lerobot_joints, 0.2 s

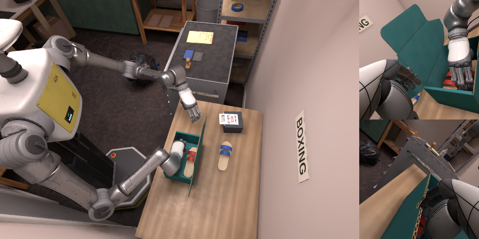R joints 15 24 -27 101 57 -61 -43, 570 -103 50, 13 18 -97, 30 93 21, 41, tips 14 22 133, 25 80 135, 7 80 135, -12 73 131. L joints 36 25 -31 101 58 -69 -17, 651 45 203, 7 -16 -98, -41 90 -17, 88, tips 10 1 134, 25 -103 136, 7 -103 135, -11 -104 131. Torso joints 926. Base. Camera 588 -522 1083, 1 52 -85, 99 -11 -6
{"right_j1.pos": 15.3, "right_j2.pos": 23.9, "right_j3.pos": -27.1, "right_j4.pos": 100.8, "right_j5.pos": 57.5, "right_j6.pos": -60.8, "right_j7.pos": -43.4, "right_grip.pos": 40, "right_thumb_x.pos": 14.0, "right_thumb_y.pos": 22.4, "right_thumb_z.pos": 133.1, "right_index_x.pos": 25.4, "right_index_y.pos": 80.0, "right_index_z.pos": 135.3, "right_middle_x.pos": 6.6, "right_middle_y.pos": 79.9, "right_middle_z.pos": 135.1, "right_ring_x.pos": -11.6, "right_ring_y.pos": 73.1, "right_ring_z.pos": 130.9, "left_j1.pos": 35.8, "left_j2.pos": 25.2, "left_j3.pos": -31.0, "left_j4.pos": 101.1, "left_j5.pos": 57.5, "left_j6.pos": -68.9, "left_j7.pos": -17.3, "left_grip.pos": 85, "left_thumb_x.pos": 10.1, "left_thumb_y.pos": 1.2, "left_thumb_z.pos": 134.1, "left_index_x.pos": 25.1, "left_index_y.pos": -103.1, "left_index_z.pos": 135.6, "left_middle_x.pos": 6.9, "left_middle_y.pos": -103.2, "left_middle_z.pos": 135.4, "left_ring_x.pos": -11.3, "left_ring_y.pos": -104.1, "left_ring_z.pos": 131.2, "t1.pos": 926.3, "forward.pos": 0.0, "left.pos": 0.0, "turn_left.pos": 0.0}

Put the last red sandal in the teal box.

{"right_j1.pos": 15.2, "right_j2.pos": 23.8, "right_j3.pos": -27.2, "right_j4.pos": 100.3, "right_j5.pos": 57.4, "right_j6.pos": -60.4, "right_j7.pos": -43.8, "right_grip.pos": 25, "right_thumb_x.pos": 9.0, "right_thumb_y.pos": 31.2, "right_thumb_z.pos": 132.0, "right_index_x.pos": 24.8, "right_index_y.pos": 71.8, "right_index_z.pos": 134.4, "right_middle_x.pos": 6.4, "right_middle_y.pos": 73.9, "right_middle_z.pos": 133.1, "right_ring_x.pos": -11.6, "right_ring_y.pos": 73.0, "right_ring_z.pos": 130.8, "left_j1.pos": 35.7, "left_j2.pos": 25.2, "left_j3.pos": -31.0, "left_j4.pos": 101.1, "left_j5.pos": 57.5, "left_j6.pos": -68.9, "left_j7.pos": -17.3, "left_grip.pos": 86, "left_thumb_x.pos": 9.9, "left_thumb_y.pos": 1.2, "left_thumb_z.pos": 134.1, "left_index_x.pos": 25.0, "left_index_y.pos": -103.3, "left_index_z.pos": 135.6, "left_middle_x.pos": 6.9, "left_middle_y.pos": -103.4, "left_middle_z.pos": 135.4, "left_ring_x.pos": -11.3, "left_ring_y.pos": -104.3, "left_ring_z.pos": 131.2, "t1.pos": 926.3, "forward.pos": 0.0, "left.pos": 0.0, "turn_left.pos": 0.0}
